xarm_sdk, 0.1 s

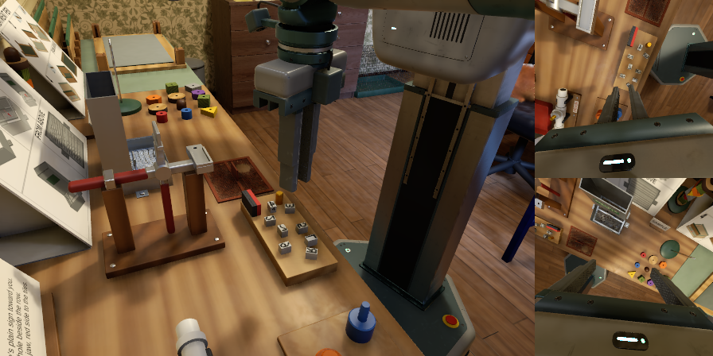R 444 -444 347, 0 0 -100, 0 -100 0, 128. L 516 55 166, 0 1 -100, -99 -16 0, 22. Base. Camera 843 357 452, -56 -62 -55, -75 66 3
right.set_servo_cartesian([443.6, -444.0, 346.9, -179.9, 0.1, 0.0])
right.set_gripper_position(850)
left.set_servo_cartesian([516.4, 54.7, 166.3, 179.9, 0.3, -80.7])
left.set_gripper_position(148)
base.move(0.0, 0.0, 0.0)

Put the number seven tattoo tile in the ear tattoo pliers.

right.set_servo_cartesian([443.6, -444.1, 346.9, -179.8, 0.1, 0.0])
left.set_servo_cartesian([513.6, 38.1, 149.5, 180.3, 0.1, -55.2])
base.move(0.1, -0.2, 0.0)
